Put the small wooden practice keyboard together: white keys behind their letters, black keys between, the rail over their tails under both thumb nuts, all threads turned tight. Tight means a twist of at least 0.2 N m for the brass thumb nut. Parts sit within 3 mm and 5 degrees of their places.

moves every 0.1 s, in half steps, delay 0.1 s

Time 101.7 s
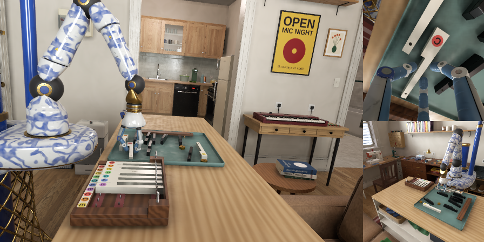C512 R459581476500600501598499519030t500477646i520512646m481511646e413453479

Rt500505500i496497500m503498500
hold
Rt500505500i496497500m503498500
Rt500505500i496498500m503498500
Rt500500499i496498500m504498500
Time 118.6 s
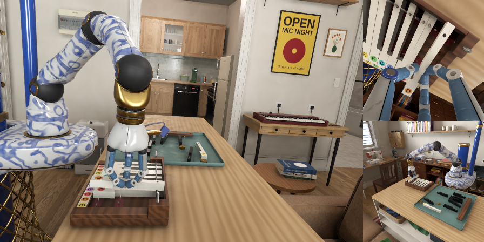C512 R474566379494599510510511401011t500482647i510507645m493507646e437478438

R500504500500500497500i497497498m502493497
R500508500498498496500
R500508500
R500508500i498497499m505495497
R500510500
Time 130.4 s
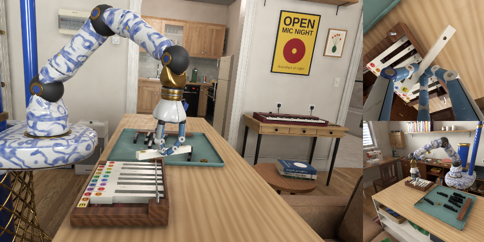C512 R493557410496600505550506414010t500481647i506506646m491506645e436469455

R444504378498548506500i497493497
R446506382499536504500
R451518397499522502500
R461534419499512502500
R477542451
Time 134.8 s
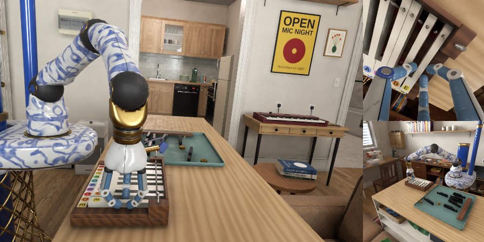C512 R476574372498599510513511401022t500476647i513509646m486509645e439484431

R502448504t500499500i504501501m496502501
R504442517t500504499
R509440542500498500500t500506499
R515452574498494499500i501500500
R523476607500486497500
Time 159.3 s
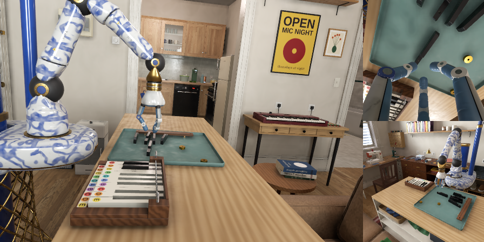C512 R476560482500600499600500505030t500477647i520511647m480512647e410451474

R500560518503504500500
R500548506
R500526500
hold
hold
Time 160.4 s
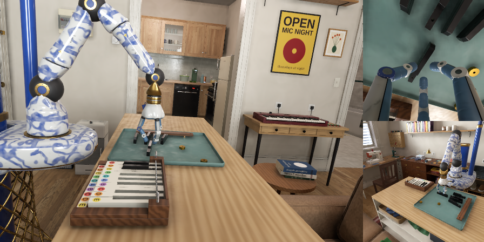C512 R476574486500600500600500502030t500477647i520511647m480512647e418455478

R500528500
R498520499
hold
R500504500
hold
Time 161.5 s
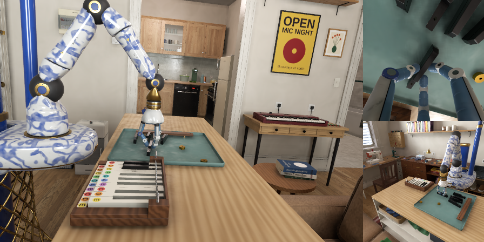C512 R476578486500600500600500502018t500484647i516510647m486509647e421457478

Ri495497499
Ri495496499
Ri495496499
Ri495496499
Rt500504499i498498499m502499499
Rt500507497i495496496m507496497
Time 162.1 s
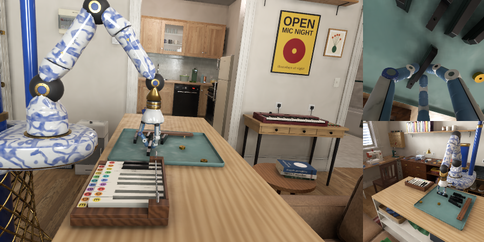C512 R476578486500600500600500502016t500482648i511507648m485508647e421457478

Rt500508496i494495495m508495496
Rt500508497i493494496
R500500500
R500494500m503496498
R500484500i496494497
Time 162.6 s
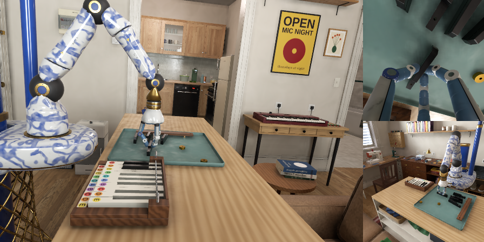C512 R476578486500600500600500502011t500483647i508507646m490507645e421457478

R500474500
R500464500
R500458500
R500466500
R500484500
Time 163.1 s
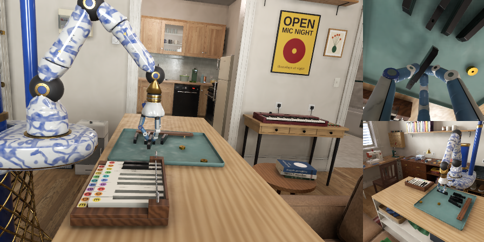C512 R476570486500600500600500503010t500483647i508507646m490507645e416454477

hold
hold
Rt500508496i497493497m502496499
R500492497
R500476494
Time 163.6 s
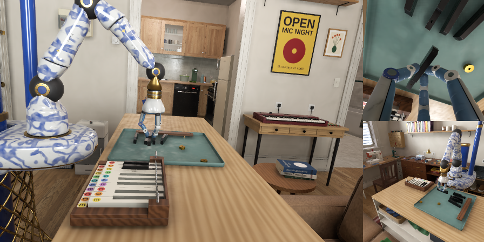C512 R476568486500600500600500503010t500483647i508507646m490507645e415453477

R499462473500496500500
R500454442500486500500
R500462408499464502500
R500482387495432503500
R501498377493410505500
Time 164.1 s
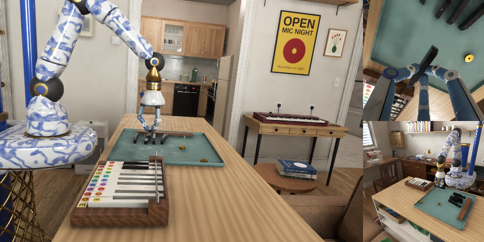C512 R476558475500600500599500515010t500483647i508507646m490507645e409451473

R501504377493400505500m501496499
R499504375492396506500
R499502375493396508500
R501502374492396509500
R499504375494398510500i498493498m501496499
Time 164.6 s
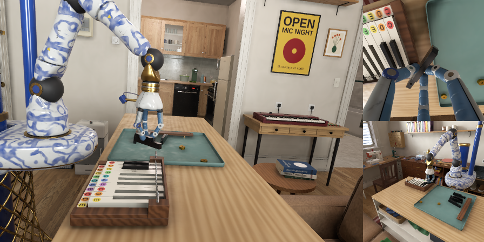C512 R477557442498600494550506586010t500483647i508507646m490507646e411452462

R498508380495414509500
R500516389495440506500
R501526416496468502500
R501536450
R501532480
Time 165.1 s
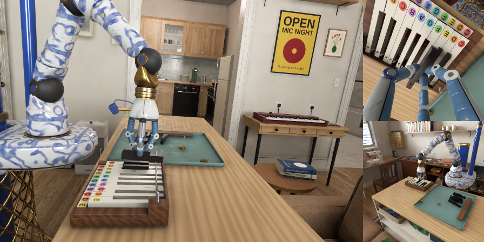C512 R477560413498599490488510599010t500483647i508506646m490507646e416456450

R500518494
hold
R500502500
hold
hold
R501504498506500500500
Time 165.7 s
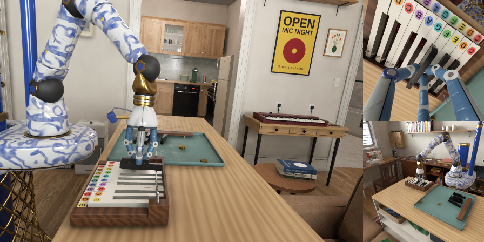C512 R477564410498599489487510599010t500483647i508506646m490507646e418458448

R503506500513502498500
R503508500511502499500
R500508500
R500510500
R500512500
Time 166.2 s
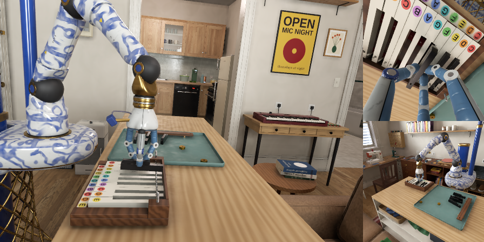C512 R477565410498600496488504599010t500483647i508506646m490507646e419459446

R500514500
R500514500
R498514499
R498516499
R500516500500500497500
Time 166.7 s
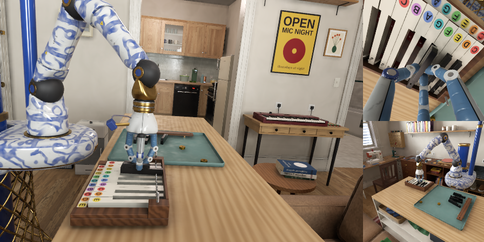C512 R477568410498600496488504599010t500483647i508506646m490507646e420460445

R499516502501500496500
R497516500500500494500
R497516500500500494500t500509496m500496499
hold
hold
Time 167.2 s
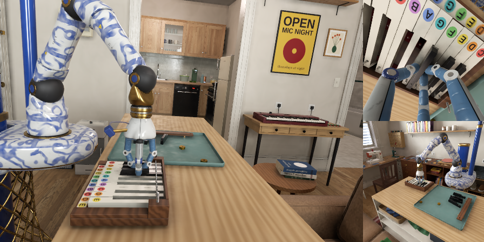C512 R477572410502600496488505599010t500483647i508506646m490507646e420460444

R500502500
hold
Rt500507497i498495498m500497499
Rt500502499i499498499m500499500
Rt500499500i501500500m499500500
Rt500499500i501501500m499501500
Rt500499500i502501500m498501500
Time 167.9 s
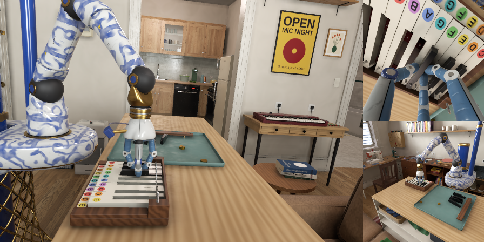C512 R477572410502600496488505599012t500481648i509507646m489507646e420460444

Rt500498500i503501500m497501500
Rt500496499i504502500m496502500
hold
Rt500500499i506502500m497501500
Rt500502500m498501501
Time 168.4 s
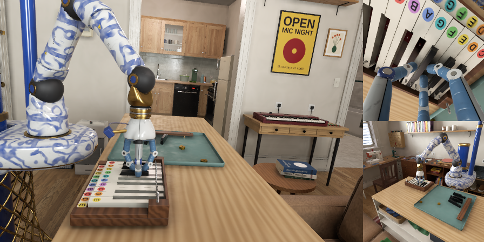C512 R477572410502600496488505599021t500477647i513509646m486509646e420460444

Rm498501501
hold
Rt500501500
Rm499500500
hold
R500500500t500497500i503501500m497501500
R500486500
R500468503t500498500
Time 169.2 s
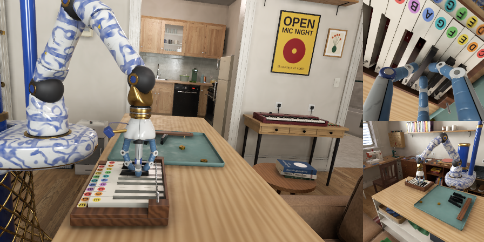C512 R477572410502600496488505599026t500479647i518511646m482510646e420460444

R496452510
R496442523500498500500
R489450556500492500500
R481468589502482501500
R476484614500466503500
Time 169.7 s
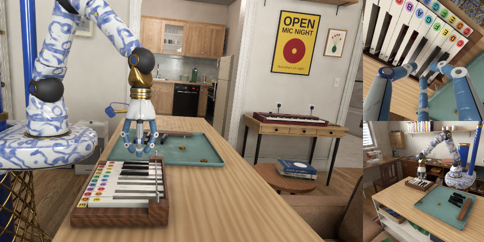C512 R475559418503600495484505599029t500477647i520511646m481511647e412455450

R474496625502450504500
R473502630502440504500
R472504627502436504500
R474504628502434504500
R474502628502434504500
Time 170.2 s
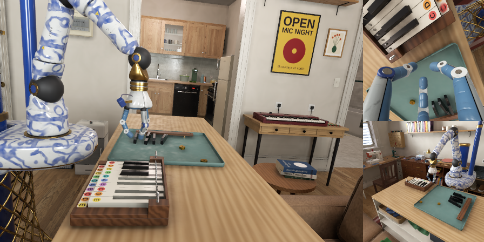C512 R468558451502600496439504579029t500478647i520511646m481511647e402449462

R473502630502434504500
R473504630505434504500
R473504630505434504500
R474504628503434503500
R474502631503436503500
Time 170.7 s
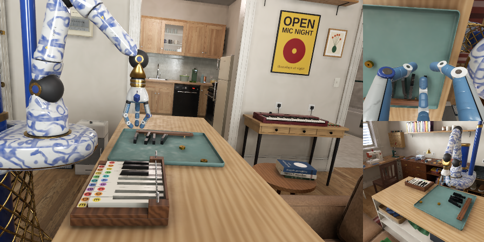C512 R460558485501600498405502532029t500478647i520511646m481511647e396447469

R474504631503440503500
R476514622503456503500
R478524608504472501500
R485544579504486501500
R491558547
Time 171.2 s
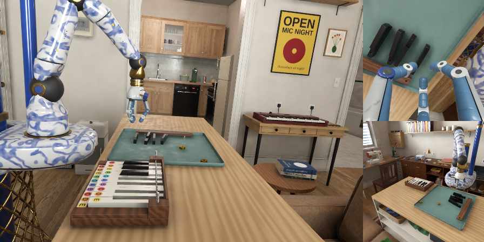C512 R454560513500600499400500493029t500478647i520511646m481511647e402449475

R497560521
R499548507
R499526502
R500510500
hold
